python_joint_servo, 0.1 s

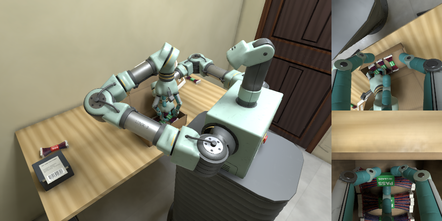R joints 90 22 -100 108 -134 125 84, 425 -136 33, -7 -34 -94, -75 64 -17, 29, tips 0 -21 145, 18 6 144, -23 14 146. L joints 100 18 -62 124 -118 141 136, 315 59 256, 0 0 -100, 21 98 0, 54, tips 0 35 146, 30 -18 146, -30 -17 146. Torso joints 285. Base. Camera -79 595 773, 47 -63 -62, -80 -60 1
right.servo_j([1.572, 0.385, -1.752, 1.881, -2.345, 2.183, 1.470])
right.gripper.move(0.029)
right.move_thumb(0.000, -0.021, 0.145)
right.move_index(0.018, 0.006, 0.144)
right.move_middle(-0.023, 0.014, 0.146)
left.servo_j([1.753, 0.321, -1.076, 2.166, -2.053, 2.463, 2.378])
left.gripper.move(0.054)
left.move_thumb(0.000, 0.035, 0.146)
left.move_index(0.030, -0.018, 0.146)
left.move_middle(-0.030, -0.017, 0.146)
torso.move(0.285)
base.move(0.000, 0.000, 0.000)

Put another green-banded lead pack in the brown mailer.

right.servo_j([1.570, 0.378, -1.760, 1.877, -2.347, 2.186, 1.469])
right.gripper.move(0.014)
right.move_thumb(0.000, -0.017, 0.143)
right.move_index(0.011, 0.007, 0.142)
right.move_middle(-0.013, 0.007, 0.141)
left.move_thumb(0.000, 0.036, 0.146)
left.move_middle(-0.030, -0.018, 0.146)
